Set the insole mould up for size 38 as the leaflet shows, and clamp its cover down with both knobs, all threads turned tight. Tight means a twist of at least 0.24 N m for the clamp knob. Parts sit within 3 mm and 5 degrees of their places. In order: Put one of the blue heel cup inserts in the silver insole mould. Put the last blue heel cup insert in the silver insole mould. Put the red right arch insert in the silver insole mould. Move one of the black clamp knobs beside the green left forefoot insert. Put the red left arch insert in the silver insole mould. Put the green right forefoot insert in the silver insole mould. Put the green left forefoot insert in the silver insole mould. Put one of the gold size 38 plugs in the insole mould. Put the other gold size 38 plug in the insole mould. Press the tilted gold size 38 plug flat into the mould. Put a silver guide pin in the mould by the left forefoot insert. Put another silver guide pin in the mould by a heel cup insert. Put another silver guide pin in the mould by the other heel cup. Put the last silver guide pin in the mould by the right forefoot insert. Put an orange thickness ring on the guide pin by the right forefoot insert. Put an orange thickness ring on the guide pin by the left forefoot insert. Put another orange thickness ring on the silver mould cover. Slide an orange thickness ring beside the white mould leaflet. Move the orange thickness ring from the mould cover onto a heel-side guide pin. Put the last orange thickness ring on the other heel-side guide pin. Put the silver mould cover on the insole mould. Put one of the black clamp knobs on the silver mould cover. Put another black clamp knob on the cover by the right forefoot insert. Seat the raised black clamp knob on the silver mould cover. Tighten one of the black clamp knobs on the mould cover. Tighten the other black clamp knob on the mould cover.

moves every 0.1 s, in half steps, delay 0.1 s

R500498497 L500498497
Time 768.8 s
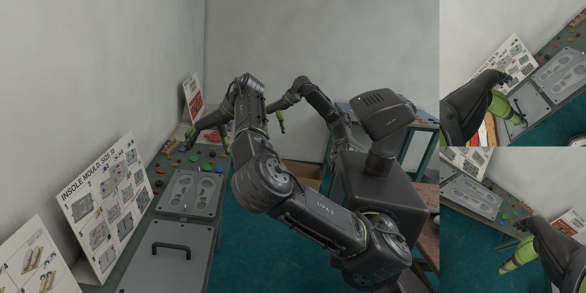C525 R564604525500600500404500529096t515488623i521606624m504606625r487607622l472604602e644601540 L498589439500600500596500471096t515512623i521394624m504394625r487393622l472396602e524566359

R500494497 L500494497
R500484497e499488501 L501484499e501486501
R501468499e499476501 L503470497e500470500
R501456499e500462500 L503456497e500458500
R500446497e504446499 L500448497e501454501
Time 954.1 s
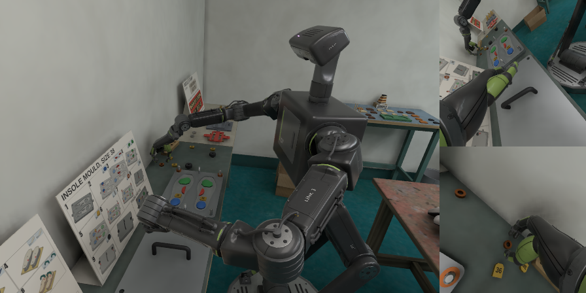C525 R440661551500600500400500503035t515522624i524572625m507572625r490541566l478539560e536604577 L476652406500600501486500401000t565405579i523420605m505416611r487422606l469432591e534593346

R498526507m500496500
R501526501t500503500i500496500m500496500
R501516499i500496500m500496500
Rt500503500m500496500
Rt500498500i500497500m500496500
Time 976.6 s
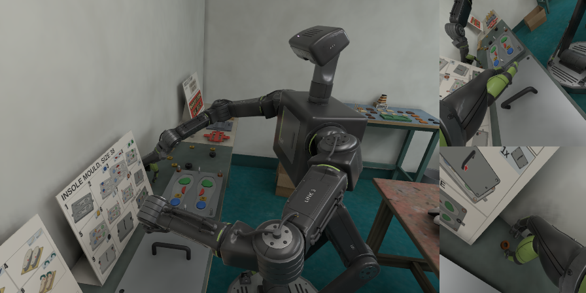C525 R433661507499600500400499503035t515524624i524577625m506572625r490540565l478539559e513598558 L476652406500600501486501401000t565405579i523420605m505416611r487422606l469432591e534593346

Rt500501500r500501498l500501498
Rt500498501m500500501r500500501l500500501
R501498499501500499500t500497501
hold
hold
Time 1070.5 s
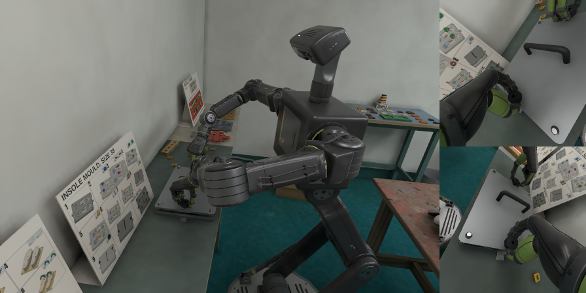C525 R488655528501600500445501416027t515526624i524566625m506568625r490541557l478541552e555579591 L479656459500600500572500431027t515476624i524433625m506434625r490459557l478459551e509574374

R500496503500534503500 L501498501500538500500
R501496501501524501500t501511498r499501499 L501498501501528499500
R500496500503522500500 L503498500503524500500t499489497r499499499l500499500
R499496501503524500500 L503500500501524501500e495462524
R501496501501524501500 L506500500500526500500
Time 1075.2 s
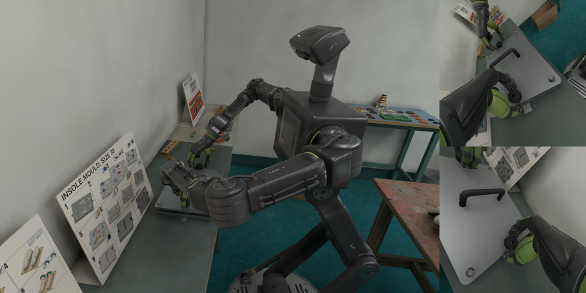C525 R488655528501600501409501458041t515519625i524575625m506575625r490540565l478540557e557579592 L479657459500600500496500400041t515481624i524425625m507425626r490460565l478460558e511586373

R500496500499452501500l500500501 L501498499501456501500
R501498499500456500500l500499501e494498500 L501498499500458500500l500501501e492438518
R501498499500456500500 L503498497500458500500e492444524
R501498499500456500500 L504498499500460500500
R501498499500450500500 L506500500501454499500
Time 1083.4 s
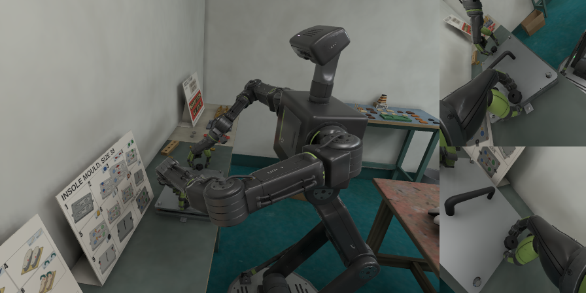C525 R489655528501600501402501478042t515519624i524575626m507575626r490540564l478539559e555580591 L479657459500600500484500401041t515481624i524425626m507425626r490459564l478460557e511589375

R500496500499442501500 L501498499500442500500r500500502l501500501
R500496500499446501500 L501498499500448500500l501500501e493444504
R500498500500448500500 L504498499500450500500
R500498500500450500500 L504496499503450500500l500501501
R501498499500444500500 L503498500503446500500
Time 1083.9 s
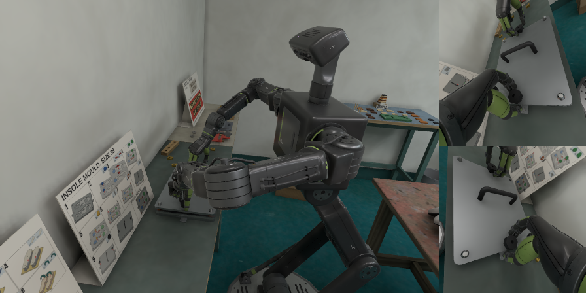C525 R488655529500600500431501427042t515519624i524575626m507575626r490540566l478539560e556578591 L479657459500600499540499408041t515481624i524425626m507425626r490459566l479460559e510575372

R503498497500436500500 L501500499500438500500
R502498496500432500500 L499498499500432500500
R502498496499424499500e450506483 L499496499501424501500
R503498497499408499500 L500498500501408501500
R501498499499394499500 L501498501501396501500
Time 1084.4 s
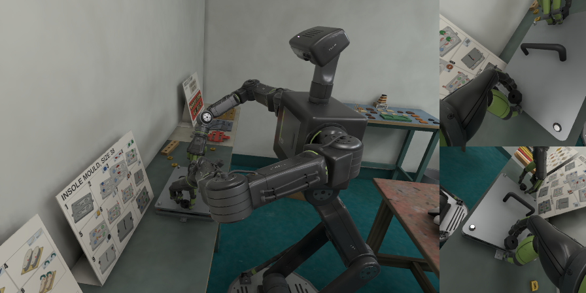C525 R488655529500600500479501402042t515519624i524575626m507575626r490540566l478539560e549580589 L479657459501600500581499441041t515481624i524425626m507425626r490459566l478461560e511585372

R501500499499388499500e413516455 L503498500500390500500e482546581
R500498497500388500500 L501498499499390501500
R502496496500388500500 L503498500499392501500e489540599
R503498497501394499500 L504500499499398499500
R503498500503410500500 L506498497499412499500e498520578
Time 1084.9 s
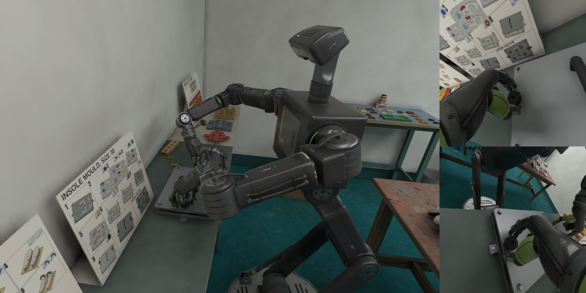C525 R488655528500600499572499430042t515519624i524575626m507575626r490540566l478539560e528583578 L479657460499600501594500535041t515481624i524425626m507425626r490459566l478461560e508598392

R503498500503434500500 L507498499499438499500e494498556
R501498499503468500500 L504496499499470499500
hold
hold
hold
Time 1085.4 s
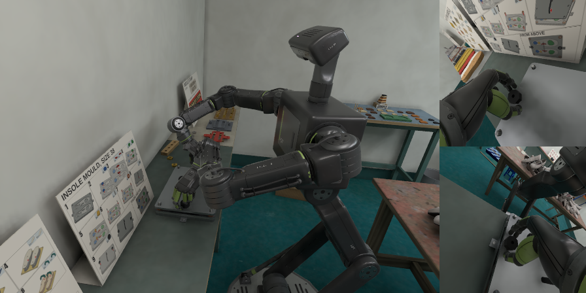C525 R488655528500600500596500472042t515519624i524575626m507575626r490540566l478539560e520584571 L479657459500600500567500574041t515481624i524425626m507425626r490459566l478461560e508600403

R501496499t500505500i499494500m500494500 Lt500495500i500506500m500506500e497490503
L503498497
Rt500505500i500494500m500494500 Li500506500m500506500
R503496497t500504500i500494500m500494500 L504498496t500496500i500506500m500506500
Rt500504500i500494500m500494500 Li500506499m500506499
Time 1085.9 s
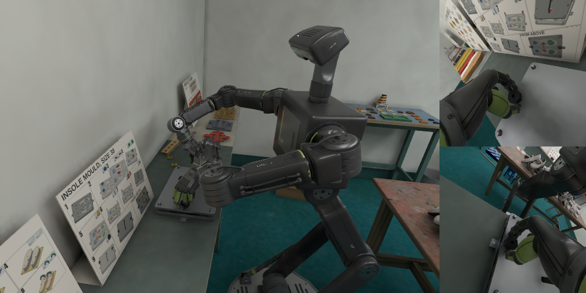C525 R488655528500600500596500472031t515523624i523569626m507570626r490540566l478539560e520584571 L479657459500600500567500574031t515477624i524431626m507431626r490459566l478461560e507598403

R501496499500504500500t500502499i500498499m500498499 L503498497501504501500t500499500i499502499m500502499e496488501
R501498499500520500500t500507498i500497498m499498498r500500499l500500499 L501498499500520500500t501495499i499503499m499503498r500500499l501499499e492474491
R501498499500544500500t501511497i499495498m499495497r500500497l501500497 L503498500500542500500t501490498i499505499m499504498r500500497l501500497
R501498499501574501500t501512498e539494535 L500498500500572500500t500489497m500505498l501500497
R503496497501600501500t501507499i499496499m500496499r500500497l501501497 L500498500500598500500t500489497i499507498m500506498r500500497l501500497
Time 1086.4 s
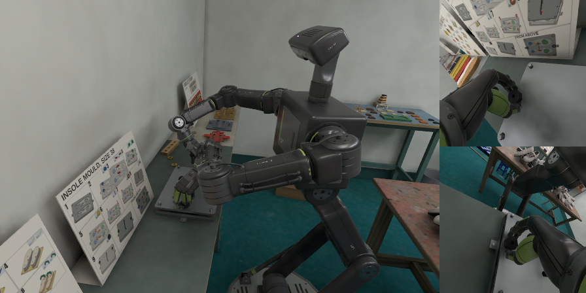C525 R488655528501600500587500450027t515525624i524567625m506568625r490540564l479539558e524584575 L479657459500600500582500557028t516476624i524433626m506433625r490460564l479461558e506593397

R503496497500610503500r500500497 L501496499501608501500r500500497l501499497
R501498499500612503500l500500498e578488551 L501496499501610501500r500500497
R501496499500612503500t501508498r500500497l500500498 L501498499500610500500i499506499r500500497l500500498
R503496500499610501500l500500498 L501498499500608500500t500488498m500505499r500499497l500500498e518454433
R501496501499598501500t501509498i499495499m500495498r500501497l500501498 L501498499500594500500
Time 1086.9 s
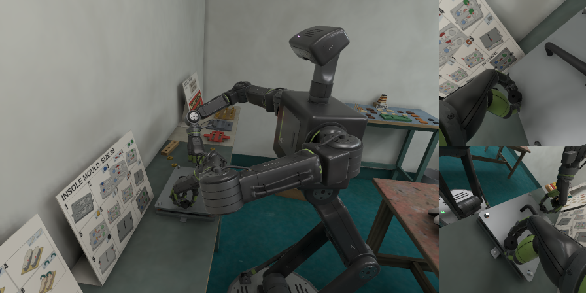C525 R488655528500600501514501401028t515525624i524567625m506568625r490540560l479540555e541581586 L479657459500600499596500472027t515476624i524434625m506434625r490460560l479460554e509585378

R501496501501582501500t502510498l500501498 L501498499501580499500r500499497l500499498
R500496500501572501500i499494499m500493498r500501498l500501498 L501498499501570499500e496444501
R500496500500560503500r500501499 L501498499501558499500t500490498r500499498l500499499
R500496500500548503500t501509498l500501499 L501498499500546500500t500489497l500499499
R501496499500542500500t500508498m500494498r499501499 L501498499500540500500t499491498m500505498r500499499e493466522
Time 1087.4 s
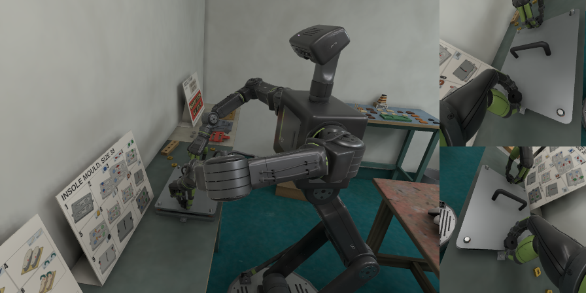C525 R488655528500600500443500418027t516526624i524567626m507568626r490541557l478541552e555578591 L479657459500600500553500415027t515476624i524433626m506433626r490458557l478459551e509571374

R503496500500540500500t500509498r499501499 L501498499500538500500t499492499i500505499m500504499e498504504
R503496500501540501500 L501498499500538500500
R501496499501542501500e504500502 L501498499500542500500t499491498m500503499e508570476
R501496499501552499500r500501500 L503498497500552500500e509592483
R501496499501560499500 L503498497500560500500e510592496
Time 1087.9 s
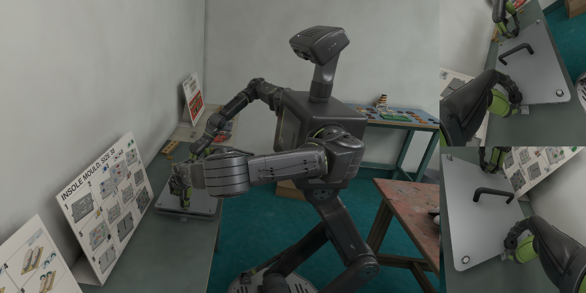C525 R488655528500600500417500445027t516526624i524567626m507568626r489542556l478542551e557578592 L479657459500600500520500402027t515476625i524434626m506434626r490458556l478458551e510574374

R501496499500566500500t501506499i499495499m499495498 L503498497500566500500l500500501e506582516
R501496499500578503500 L503498497500578500500e496570544
R501496499501596501500 L503498497500594500500
R501494499500608500500 L503498497500604500500
R501496499500612500500t500508498 L503498497500610500500
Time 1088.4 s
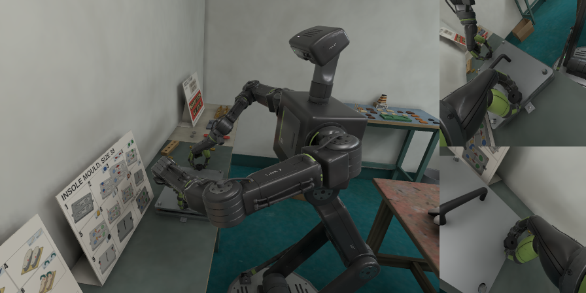C525 R488655528500600500400500509027t516525624i524567626m506568625r490543556l478542551e549582589 L479657459500600500455500411027t514475624i524433626m506433626r490458556l478458551e509594381

R501496499503612500500t500510498i499494498m500494498e402542440 L503496497499610501500e478486619
R503496500503614500500 L503496497499610501500i499506498
R503496500501606499500 L503496497499602501500t501490498m501505498
R504496499501588499500e450530451 L503496497499586501500t501489498i498507498
R506496497501558499500t502511497 L502496496499556501500r499499500
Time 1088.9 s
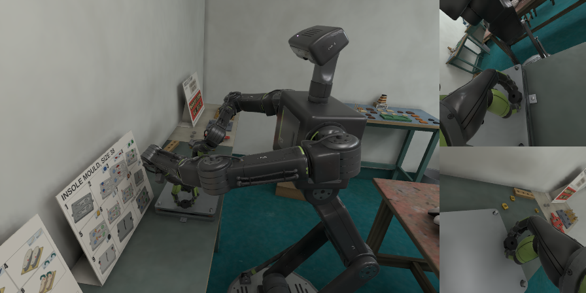C525 R488655529500600499455501589027t515525624i524566625m506567625r490543556l478542551e527594575 L479657459501600501401501488027t514475624i524434625m506434625r490458556l478458551e506592410

R506496497501526499500t501507498i499497499m500497499 L502496496499526501500l500500499
Lt500491498
Rt500508499i498496499m500496499 Lt500493498i499506498m500503499
Rt500509498i499495499
R504496499501496499500t500504499i500497499m500498499 L502496496499498501500t500496500i500503500m500502500
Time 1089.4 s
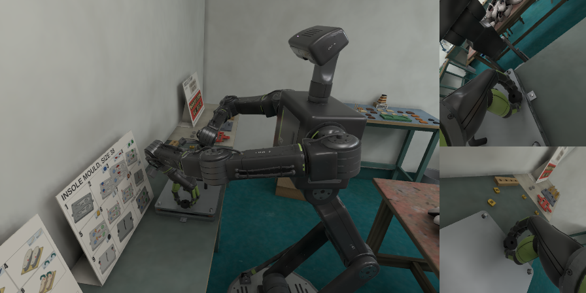C525 R488655529500600500480500598027t516525624i524567625m506568626r490543556l478542551e523596571 L479657459501600501401501514027t514475624i523433625m507433625r489457556l478458551e506591417

R504498499500492500500t500499500i501500500m500500499 L502498496499492501500t500500501i500500501m501500500
R504498499500480500500t500497500i500502500m500502500 L503498497499480501500t500502500i500498500m500498500
R504498499500464500500t499496500i500504500m500504500 L503498497501464501500t501504499i500496499m500496499e494500476
R501498499500438500500t499494500i499507500m500507500r500498502l500499502 L502498496501440501500t501507499i500492499m500492499r500502502l501501502
R501498499500412500500t499496500i499506500m500505500r500498504l500499503 L502498496500414500500i500494500m500494500r500501503l501502505
